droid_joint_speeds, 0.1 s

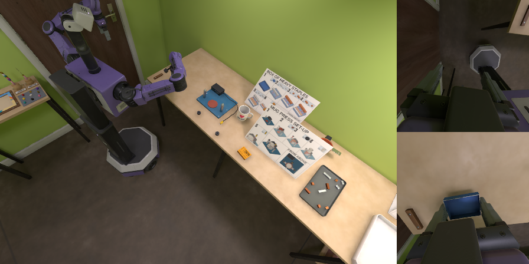R joints 104 42 66 94 -54 -90 84, 536 -195 60, 0 0 -100, -15 -99 0, 75. L joints 153 75 60 117 -4 -145 86, 370 330 310, 0 0 -100, -26 -97 0, 94. Torso joints 667. Base. Camera -305 -960 1145, 43 26 -86, 59 -81 5

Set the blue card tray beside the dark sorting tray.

[0.45, 0.47, 0.02, 0.53, 0.27, -0.39, 0.35, 0.24, -0.01, 0.01, 0.00, 0.02, -0.02, 0.02, -0.01, 0.00, 0.007, 0.000, 0.000, 0.00]
